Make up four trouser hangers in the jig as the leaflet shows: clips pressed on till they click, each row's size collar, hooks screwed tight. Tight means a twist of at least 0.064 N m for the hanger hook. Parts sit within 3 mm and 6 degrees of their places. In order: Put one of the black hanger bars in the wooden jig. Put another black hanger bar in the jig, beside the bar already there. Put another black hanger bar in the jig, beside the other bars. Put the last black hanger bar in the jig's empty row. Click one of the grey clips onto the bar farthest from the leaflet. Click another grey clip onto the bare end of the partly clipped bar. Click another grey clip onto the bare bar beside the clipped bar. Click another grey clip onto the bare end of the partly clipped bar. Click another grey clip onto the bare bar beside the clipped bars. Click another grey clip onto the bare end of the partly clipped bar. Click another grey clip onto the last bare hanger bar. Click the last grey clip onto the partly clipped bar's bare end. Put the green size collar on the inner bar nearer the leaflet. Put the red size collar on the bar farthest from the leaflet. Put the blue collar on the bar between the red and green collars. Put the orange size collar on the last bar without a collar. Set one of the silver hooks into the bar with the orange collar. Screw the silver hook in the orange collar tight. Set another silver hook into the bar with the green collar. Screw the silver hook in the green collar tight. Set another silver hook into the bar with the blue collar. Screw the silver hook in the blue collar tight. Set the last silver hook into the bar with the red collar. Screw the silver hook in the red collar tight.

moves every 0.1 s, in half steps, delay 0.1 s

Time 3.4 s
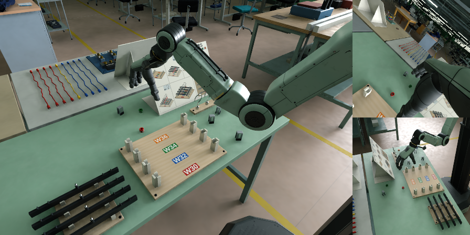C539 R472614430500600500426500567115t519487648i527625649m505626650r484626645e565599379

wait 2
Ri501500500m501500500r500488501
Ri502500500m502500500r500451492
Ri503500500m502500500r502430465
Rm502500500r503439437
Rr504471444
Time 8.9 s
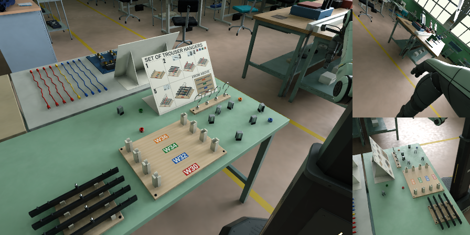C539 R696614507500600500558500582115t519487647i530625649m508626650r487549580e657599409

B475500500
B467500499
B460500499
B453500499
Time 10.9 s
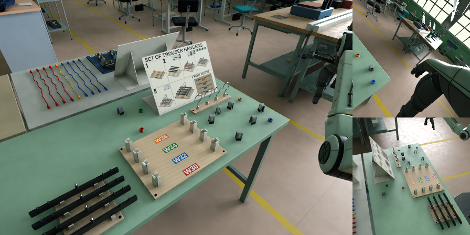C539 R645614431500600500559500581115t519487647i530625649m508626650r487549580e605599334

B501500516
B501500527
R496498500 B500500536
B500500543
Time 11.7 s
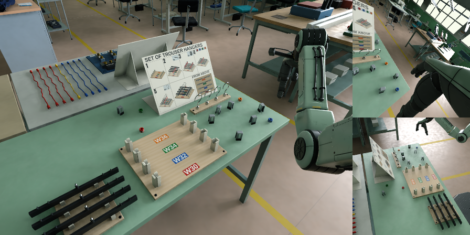C539 R608614443500600500540500592115t519487647i530625649m508626650r487549580e592599339

B500500563
B500500563
B500500562
B500500559
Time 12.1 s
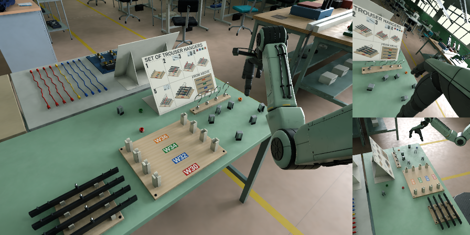C539 R573614446500600500521500598115t519487647i530625649m508626650r487549580e578599341

B500500555
B500500550
B500500543
B500500535
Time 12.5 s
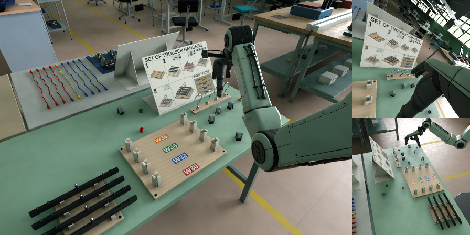C539 R544614444500600500505500600115t519487647i530625649m508626650r487549580e565599340

R502500500 B500500526
R504500500 B500500517
B500500508
hold
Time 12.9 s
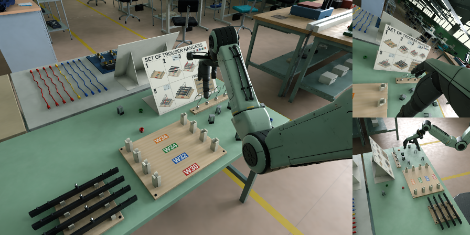C539 R532614441500600500498500600115t519487647i530625649m508626650r487549580e559599339

R502500502
hold
hold
hold
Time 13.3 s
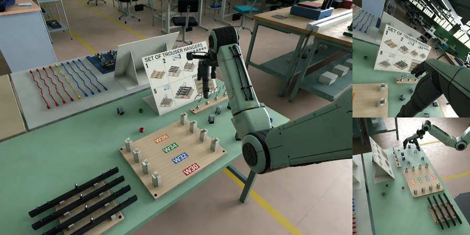C539 R532614441500600500498500600115t519487647i530625649m508626650r487549580e559599339

R486504488t500503501i500495501m500497500
R471510475t500506501i500491501m500494500
R453516460500498500500t500509501i500489500m500491500
R440520450500496500500t500510500i500489500m500490500
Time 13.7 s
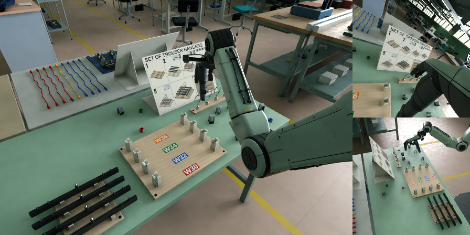C539 R528616438500600500498500600109t520491649i530618650m508622650r487549580e558600337

R428522441500494500500t500510500i500490500m500489500
R424524437500492500500t500511500i500490500m500489500
R424524437500490500500t500511500i500489500m500489500
R426524437498488500500t500511500i500489500m500489500
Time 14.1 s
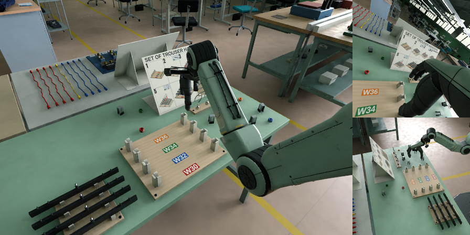C539 R512621424500600501492499600083t520504649i530604650m508608650r487549580e554603328

R424524437498486500500t500511500i500489500m500489500
R424524437500486500500t500511500i500489500m500489500
R424524437500484502500t500510500i500489500m500489500
R424526437498482502500t500509500i500489500m500488500
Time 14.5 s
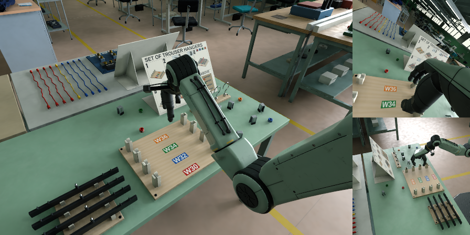C539 R493627409500600501480499598053t520519649i530589650m508593650r487549580e551606318

R426524437498482500500t500509500m500488500
R426524437500482500500t500510500i500495500m500493500
R424524437500482502500t500509500i500496500m500495500
R424526437498482502500t500503500m500497500
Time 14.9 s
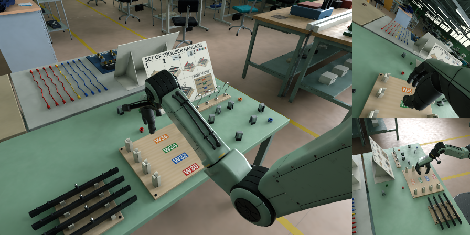C539 R478632396501600501469500595034t520529649i530581650m508582650r487549580e549607314

R424524437498482502500i500499500m500499500
R424524437500482502500t500505499i500497499m500497499r500500499
R424524437500484502500t500501500i501500500m500499500
R426524437500484500500t500503500i500498500m500498500
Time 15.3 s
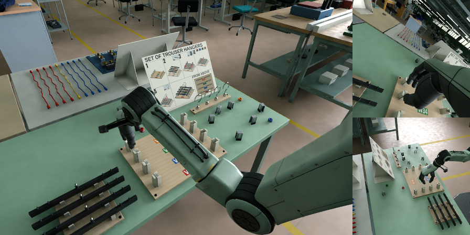C539 R461638382501600500456500590026t520533648i530578650m508579650r487549580e545607310

R424522437500484502500t500506498i500497499m500497499r500500498
R424524437498486502500t500501500i500501500m501500500r500500501
R424524437498488502500t500499500i500502500m500501500r500500501
R426524437500488502500m500502501
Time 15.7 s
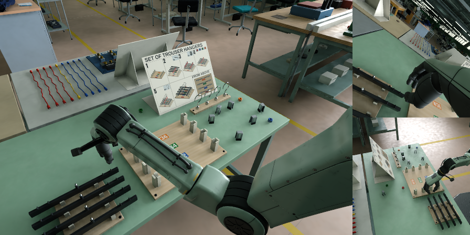C539 R444643368501600500446500584022t520536648i531577649m508577649r487549579e539606307

R426522437500490502500
R426522439500492502500
R432520446
R444518454500498500500
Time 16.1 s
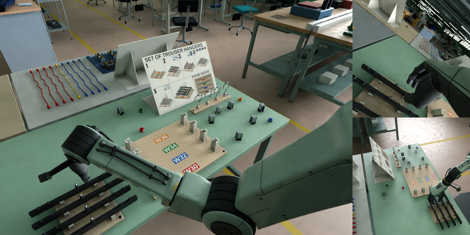C539 R425649353500600500441500580026t520534648i531579650m508579650r487549580e528601304

R461512467
R477506479500498502500
R490502490
hold
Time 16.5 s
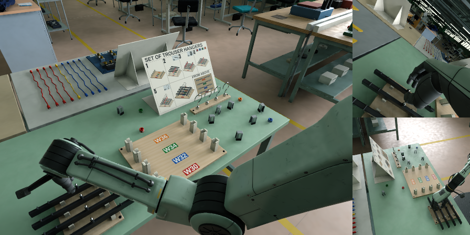C539 R419651348501600501440500580026t520534648i531579650m508579650r487549580e524599302

hold
hold
hold
R502514514t500503500i500497500m500496500
R501530526t500504500i500496500m500495500
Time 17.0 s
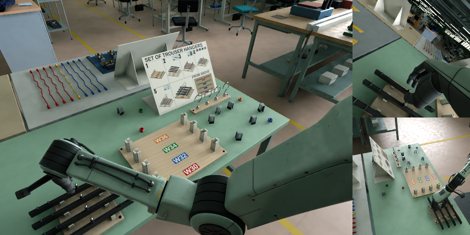C539 R419651348500600500440500580026t520534648i531579650m508579650r487549580e524599302

R501546532t500504500i500496500m500495500
R501554530498500502500t500504500i500496500m500494500
R503552518t500503500i500496500m500495500
R502544504t500503500i500496500m500494499
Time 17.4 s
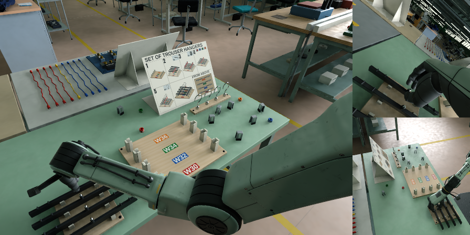C539 R419660354500600500440500580017t520538648i531574650m508573650r487549580e523598305

R502532498t500503500i500495500m500494499
R502520498t500503500i500495500m500495500
R502510500t500501500i500495500m500501500
Rt500498500i500495500
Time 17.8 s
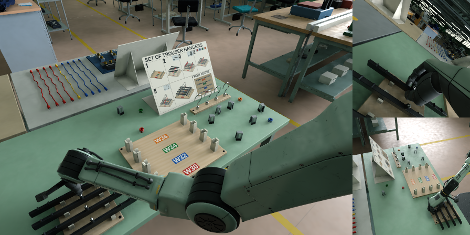C539 R420667355500600499440500580008t520541649i531569650m508568650r487549580e522598306

R502504498t500505499i500498499m500496498r500500499
Rt501515495i499494497m500491496r500500497
Rt502524492i497490495m499487495r500500496
Rt502524491i497488495m499487494
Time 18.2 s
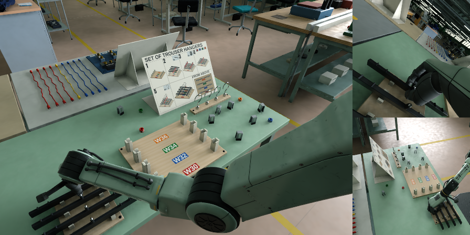C539 R420668355499600499440500580005t520543648i531567650m509567649r487549578e522598306

Rr500500497
R500500500r500500497
Rr500500497
Rr500500497
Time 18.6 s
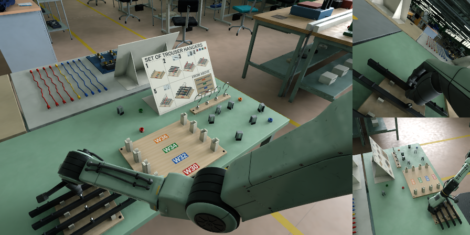C539 R420668355500600500440500580004t520543648i530567649m509567650r487549574e522598306

R500496500r500501497
R500478500
R504456502r500501497
R517442519
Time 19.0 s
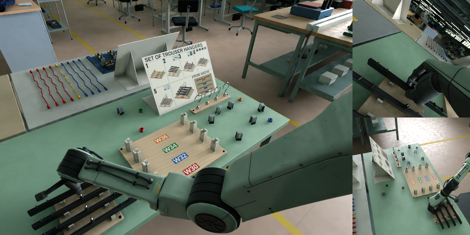C539 R420665355499600499440500580004t520543648i530567650m509567649r487550571e523598306

R535442539i498489496r500501497
R554450564
R569460581
R575468589
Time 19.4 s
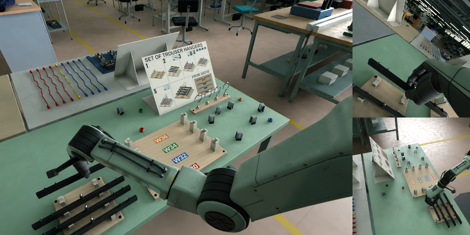C539 R429653365499600500440500580004t520543648i530567650m509567649r487551568e528601308

R577474589
R579478589
R579482589
R577486589
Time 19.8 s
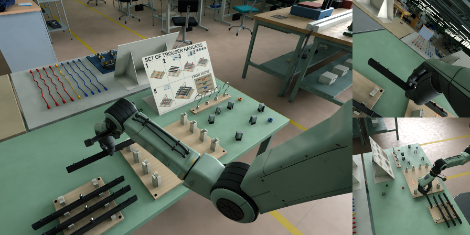C539 R448647387499600499440500580004t520543648i530567650m509567649r487551567e539603315

R577490591
R579492591502500498500
R579494589
R579498589
